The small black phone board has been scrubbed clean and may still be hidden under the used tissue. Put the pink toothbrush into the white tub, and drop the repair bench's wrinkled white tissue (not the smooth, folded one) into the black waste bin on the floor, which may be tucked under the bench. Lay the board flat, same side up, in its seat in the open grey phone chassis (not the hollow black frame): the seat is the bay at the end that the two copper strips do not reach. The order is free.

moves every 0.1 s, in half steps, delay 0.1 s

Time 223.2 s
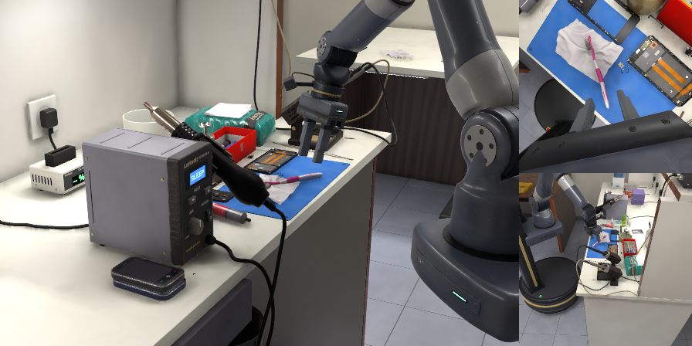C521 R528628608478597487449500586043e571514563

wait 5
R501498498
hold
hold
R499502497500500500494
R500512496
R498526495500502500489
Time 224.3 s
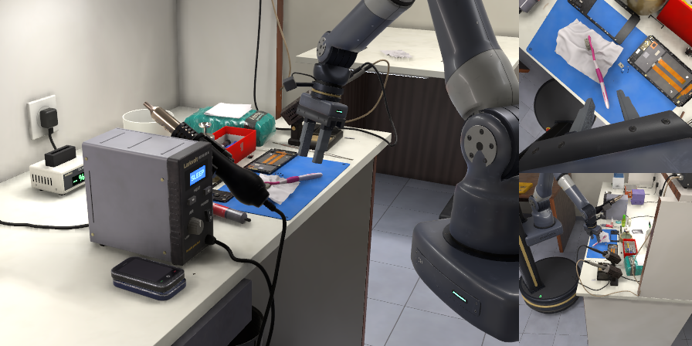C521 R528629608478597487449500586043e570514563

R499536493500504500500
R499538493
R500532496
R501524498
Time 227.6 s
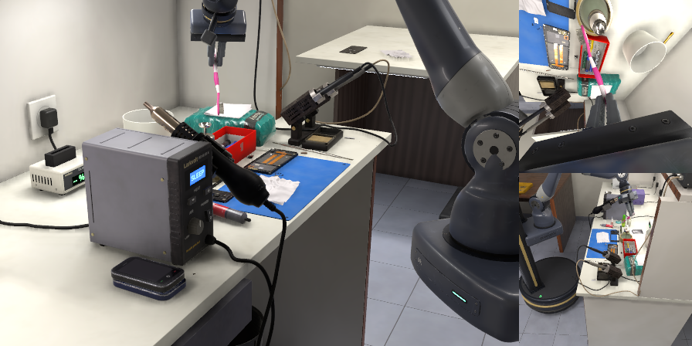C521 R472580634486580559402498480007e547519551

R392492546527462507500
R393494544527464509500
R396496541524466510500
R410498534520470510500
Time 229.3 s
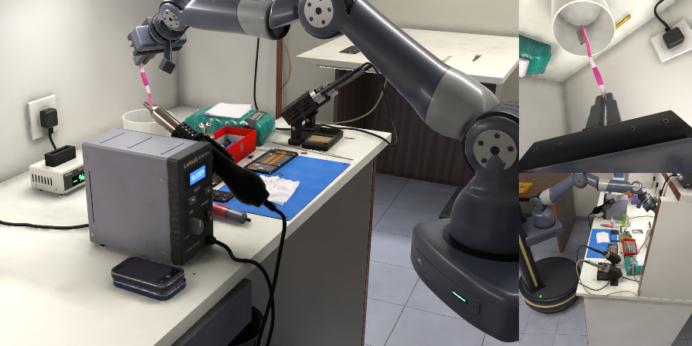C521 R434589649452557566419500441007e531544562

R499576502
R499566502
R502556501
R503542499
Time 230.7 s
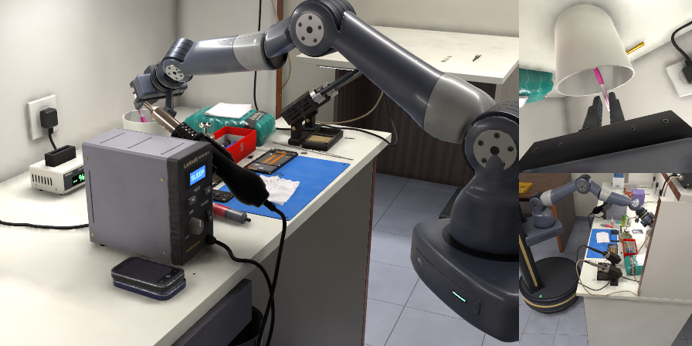C521 R434609650452557566419500441028e528551564

hold
hold
hold
hold
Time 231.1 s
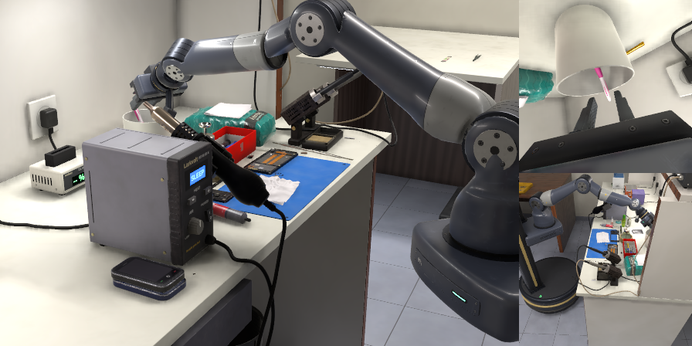C521 R434609650452557566419500441034e528551564

hold
hold
R503496499
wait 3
R512476486
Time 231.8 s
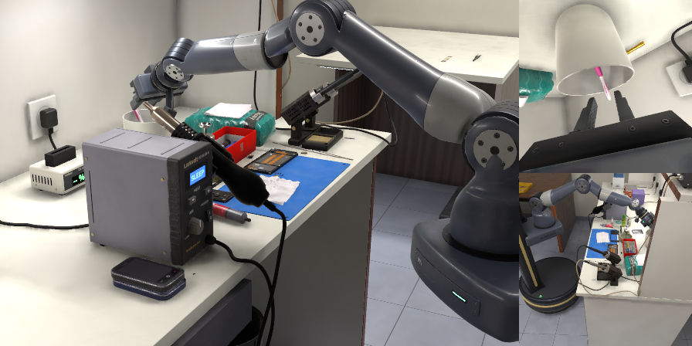C521 R434609650452557566419500441034e528551564

R523452471499502502500
R539438458495512502500
R555446451488526502500
R562464454483536504500
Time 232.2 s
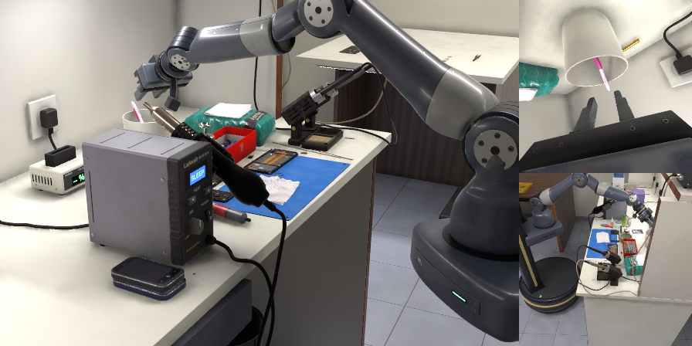C521 R440599643455559567416498446034e534536557

R562484461481544505500
R560498464481548505500
R558500466479548504500
R558500466479546504500
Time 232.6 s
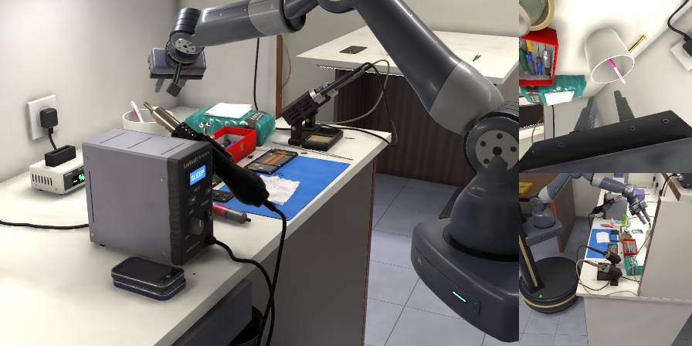C521 R453596634475567570403488477034e536529552

R558502466479546504500
R558502464481548505500
R557500463481548505503
R555500462478546506500
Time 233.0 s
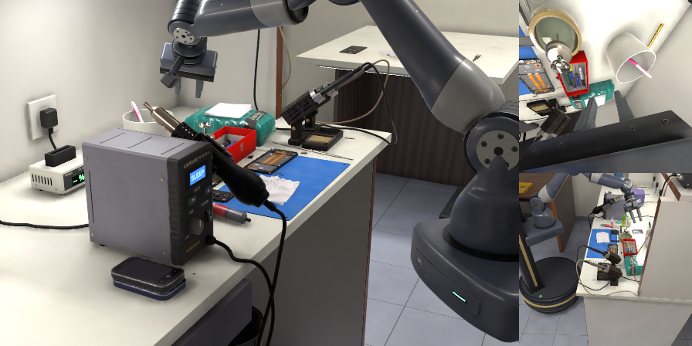C521 R467597626499578562403483519034e538526549

R556500460478546506500
R557502461481546505500
R555504462481546505500
R556506460480546507500
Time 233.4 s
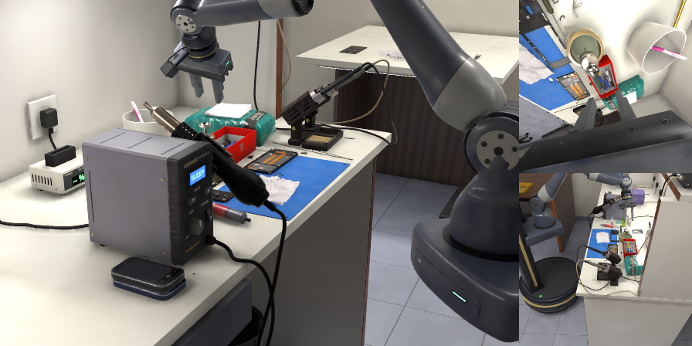C521 R479597618514587547417484553037e541523549

R554508460480546507500
R553508461482546508500
R553510461481548509500
R552514459483546510500
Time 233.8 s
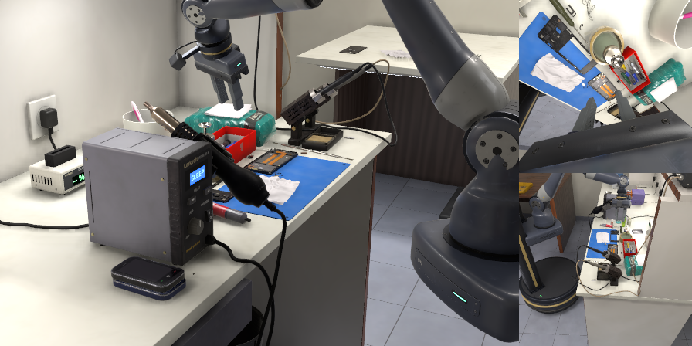C521 R491600609521594528442489581037e546519549

R549518460485546511500
R549522460485548511500
R548528462486546512500
R548536462490546513500
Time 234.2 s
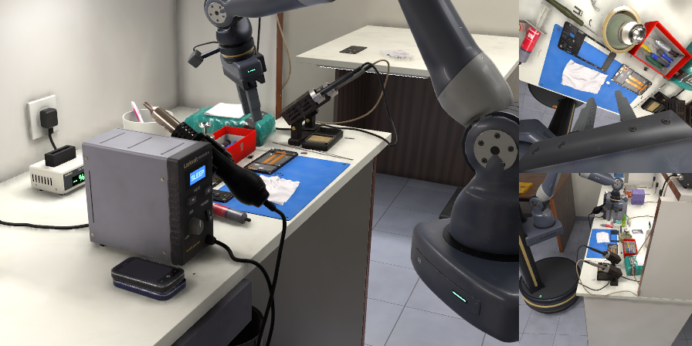C521 R501604602520597512471495595037e553515549

R548544464494546515500
R545554465497546518500
R544558466499546519500
R538552472498540514500
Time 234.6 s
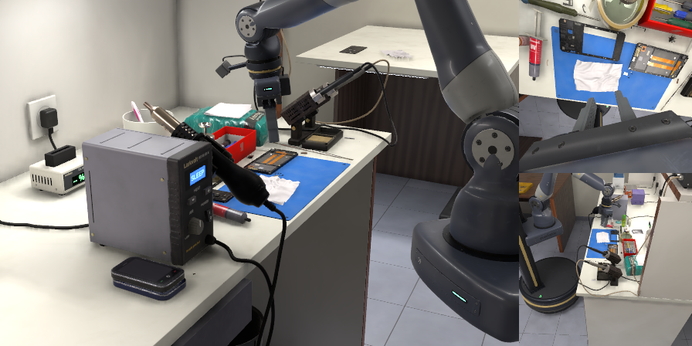C521 R511615594509600502506497600037e560510547

R529540477499532513500
R520528484501522509500
R515518489500514504500
R509512493499508502500
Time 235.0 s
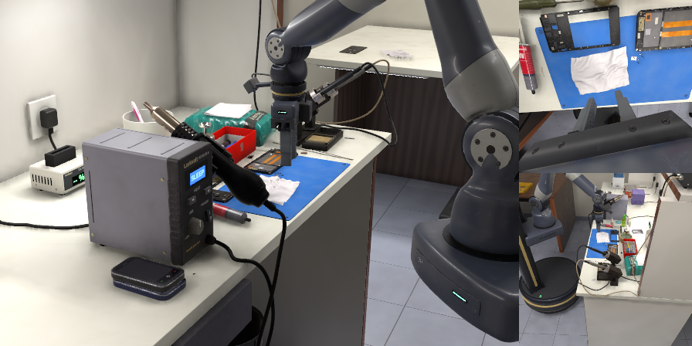C521 R517624589501600500529499596037e562509547

R506506496499504502500
R501502498499502502500
hold
R500500500
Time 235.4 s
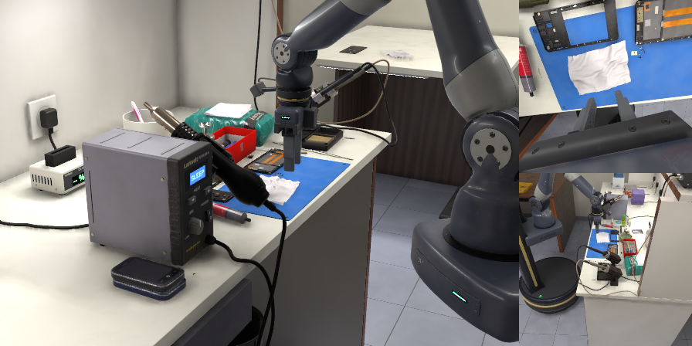C521 R517625589500600500531500595037e563509547

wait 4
R500500500
hold
hold
hold
R499516497
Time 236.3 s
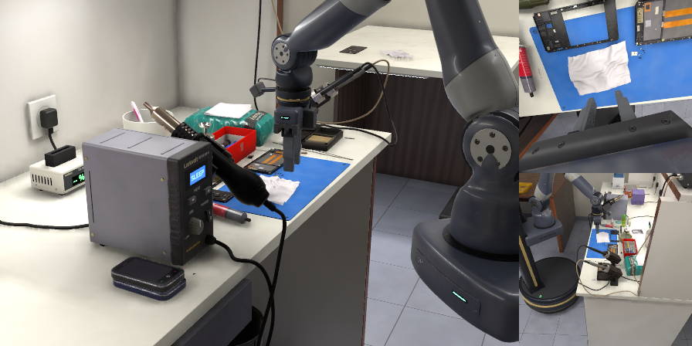C521 R517625589500600500531500595037e562509547

R499534497
R499550497
R502556496
R502548496
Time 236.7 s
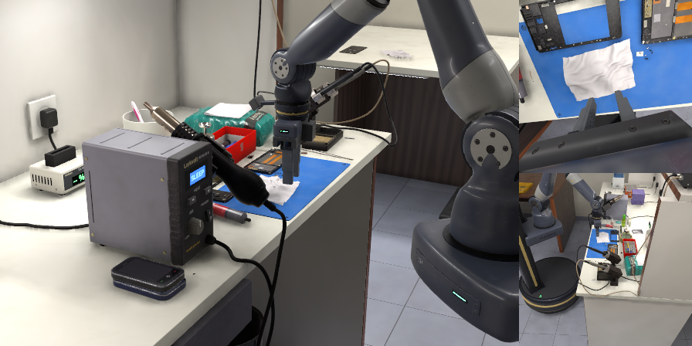C521 R517637588500600500531500595037e558513551

R501530498
R500514500
hold
hold
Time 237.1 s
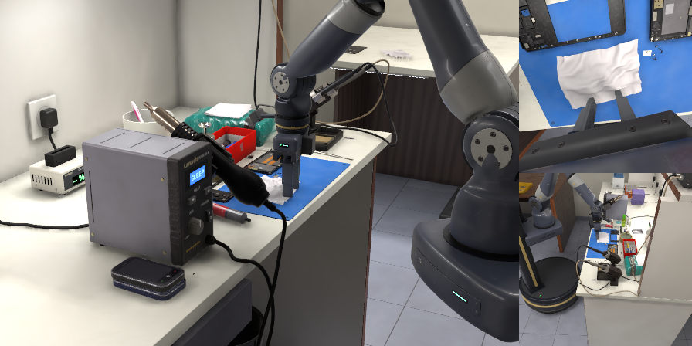C521 R517639588500600500531500595037e556514553

R501506498498500499490
R501504498500500500490
R501504498500500500490
R501504498498500499490
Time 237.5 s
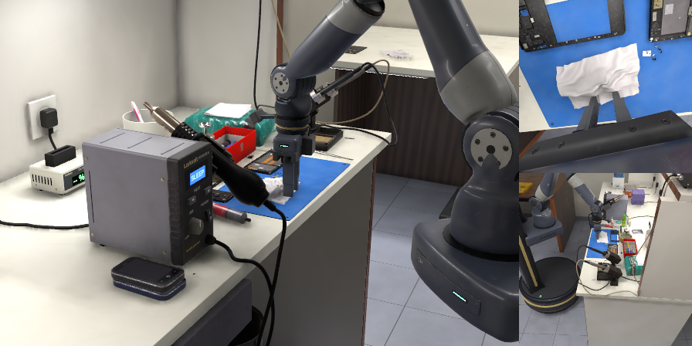C521 R517639588500600501531499595019e556515553

R500504500498500499490
R501504498498500499491
R501504498500500500493
R501504498500500500495
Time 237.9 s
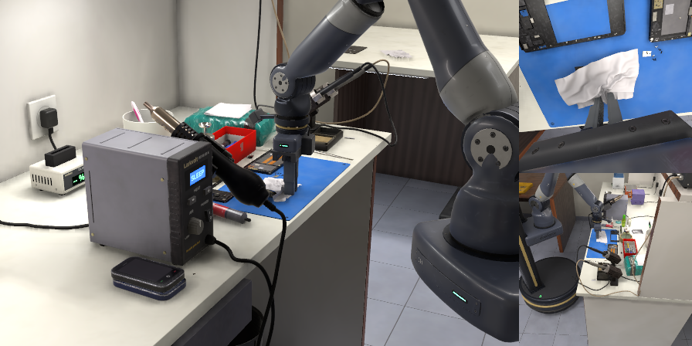C521 R517639589500600501531499595005e556515553

hold
hold
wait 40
R501500498
R501490498
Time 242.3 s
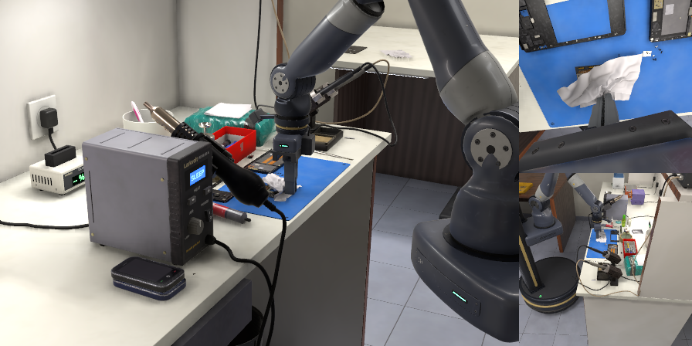C521 R517639588500600500531500595002e556515553

R503474497
R508450497
R511438494
R511440494
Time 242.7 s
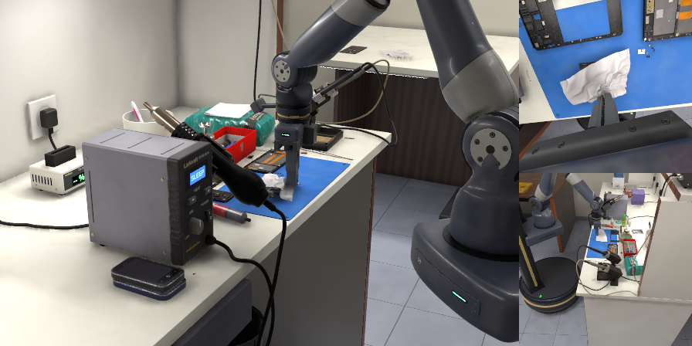C521 R518629588500600500531500595002e561510548

R511450494
R510462496
R506476496
R503488497
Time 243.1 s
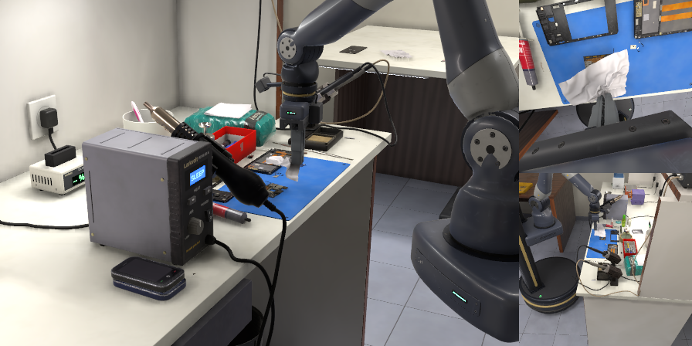C521 R520621587500600500531500595002e566506544

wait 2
R500500500
R502500501
R521494511497508501500
R545486521495518502500
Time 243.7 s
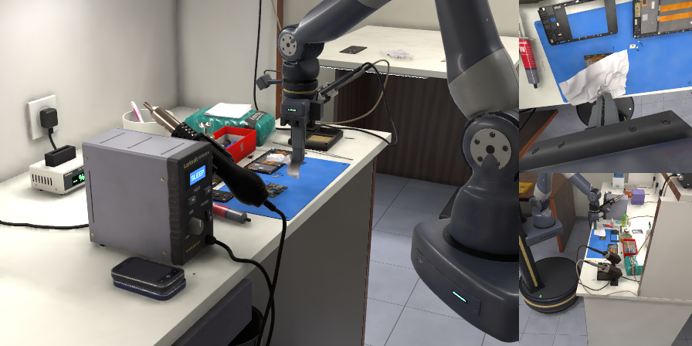C521 R521620587500600500532500595002e568506544

R569480531493528501500
R585480540492536503500
R593488541490538504500
R596496540490540504500
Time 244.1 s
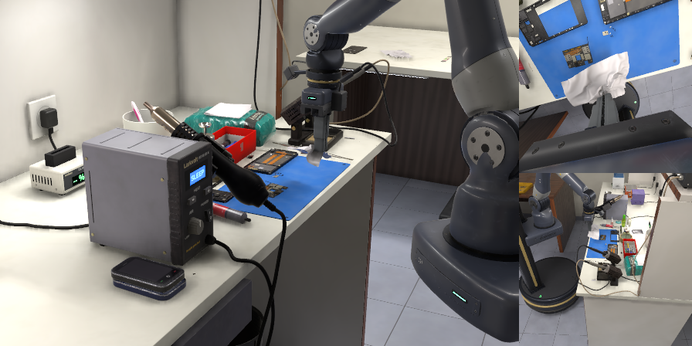C521 R540616596496600493556508583002e577504546

R595508537490542502500
R593518537490544502500
R592530534488544504500
R586542532487542505500
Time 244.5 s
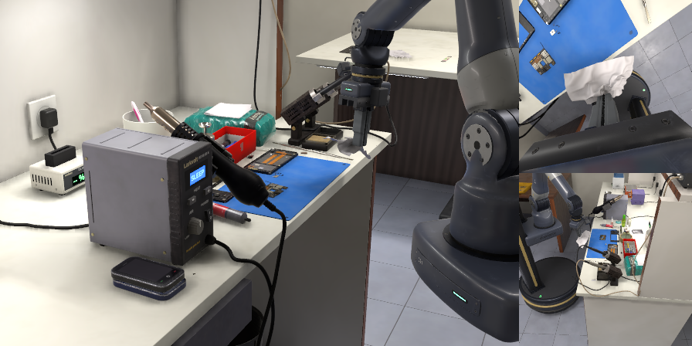C521 R561620604490599487579516559002e585505553

R582554528487538505500
R575562523487536505500
R561560515489532506500
R544552510491524505500
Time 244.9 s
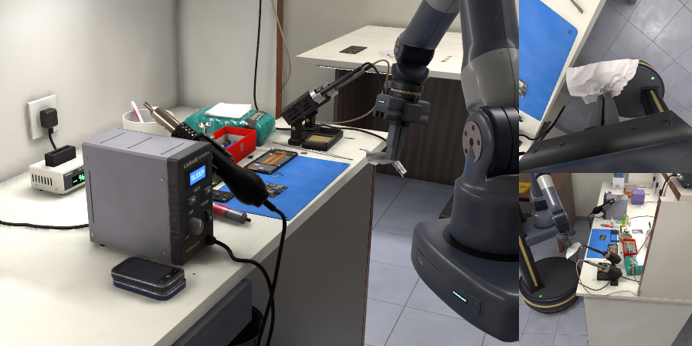C521 R577633609480596481591526533002e592512567

R528540505493516501500
R519528501495512502500
R509514499
hold
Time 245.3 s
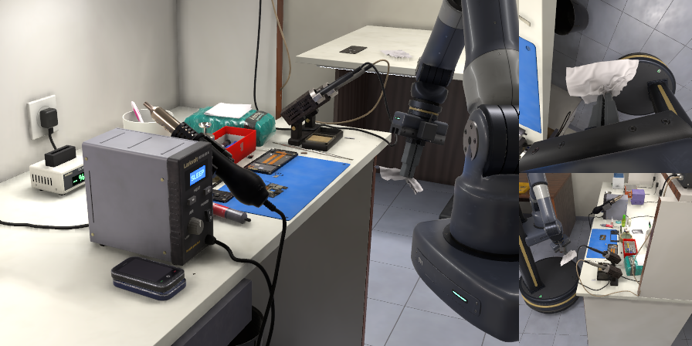C521 R582640610476595479593529523002e596516573

R498500499
hold
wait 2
R501500498
R501506498e500508500
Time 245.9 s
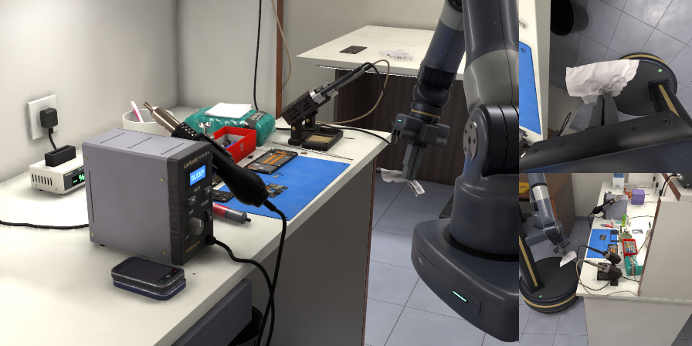C521 R582640610476595479593529524002e596516573

R500518500e500520500
R498532499e500534500
R498542499e499542502
R499552497e500548506
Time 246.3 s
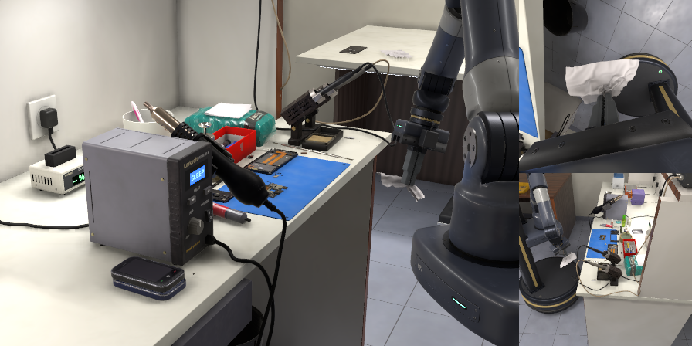C521 R582646610476595479593529524002e596523574

R501550498e500546506
R501542498e499542502
R500538500e500540500
R498538499e500540500
